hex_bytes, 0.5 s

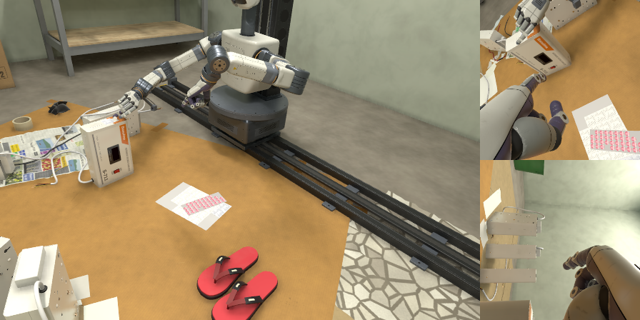R -479 636 1258, -63 43 -64, 52 -38 -77, 72, tips 15 -12 123, 15 105 124, 6 44 74, -10 40 66, -22 39 59. L -98 519 1103, 20 97 -9, 88 -22 -41, 0, tips 33 -78 95, 27 -143 97, 5 -40 64, -10 -38 59, -22 -38 55. Base. Camera 962, 4 55 84, 100 -7 0

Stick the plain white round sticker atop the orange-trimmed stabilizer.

81A7C98A1AF382C7B8414800800800800800800800800800800800800800800800800800800800800800FFF800800800800800800800800800800800800800800800800800800
